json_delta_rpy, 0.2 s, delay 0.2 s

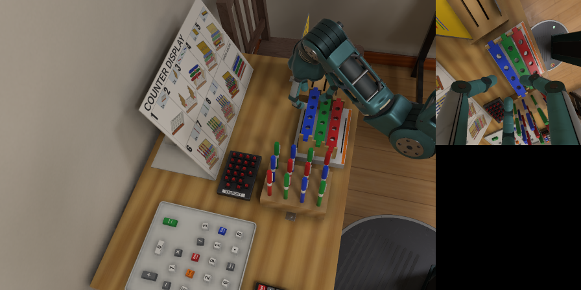R 434 -51 163, -6 -3 -100, -76 65 3, 47, tips 0 -32 153, 28 16 152, -28 16 153. Base. Camera 161 578 936, 40 -41 -82, -81 -58 -11

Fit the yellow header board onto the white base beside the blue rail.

{}
